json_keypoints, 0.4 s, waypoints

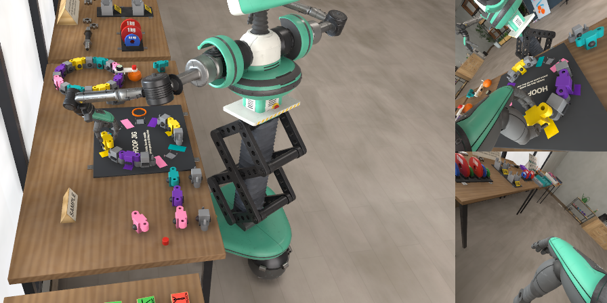R 445 -396 226, 0 1 -100, 93 -36 -1, 96, tips 15 -12 123, 21 106 124, 4 106 125, -13 107 122, -28 104 102. L 220 603 82, -1 -1 -100, 16 99 -1, 30, tips 15 -23 124, 24 -69 125, 7 -69 125, -10 -42 56, -22 -41 51. Base. Camera -1117 1289 1187, 55 -56 -62, -67 -74 8
{"right": {"points": [445.4, -397.1, 345.9, 390.9, -374.9, 226.3, 499.2, -416.4, 225.5], "thumb": [15.0, -12.0, 123.1], "index": [21.1, 105.6, 124.2], "middle": [4.0, 106.3, 125.3], "ring": [-12.5, 106.7, 121.6], "little": [-28.1, 104.4, 102.2]}, "left": {"points": [221.5, 604.0, 201.8, 223.6, 627.9, 81.6, 215.8, 578.1, 82.1], "thumb": [15.1, -23.2, 124.1], "index": [23.8, -68.7, 125.3], "middle": [6.9, -68.6, 125.3], "ring": [-10.4, -42.0, 56.4], "little": [-21.7, -40.9, 51.2]}, "base": [0.0, 0.0, 0.000]}

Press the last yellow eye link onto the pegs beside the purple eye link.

{"right": {"points": [445.2, -397.4, 345.8, 390.7, -375.2, 226.2, 499.1, -416.7, 225.5]}, "left": {"points": [221.0, 603.6, 189.4, 222.0, 620.5, 69.2, 216.4, 585.1, 69.6], "thumb": [16.6, -45.5, 118.1], "index": [22.7, -56.8, 122.4], "middle": [6.2, -56.4, 121.5], "ring": [-10.6, -42.2, 56.3], "little": [-21.1, -40.6, 51.4]}, "base": [0.1, 0.0, 0.000]}
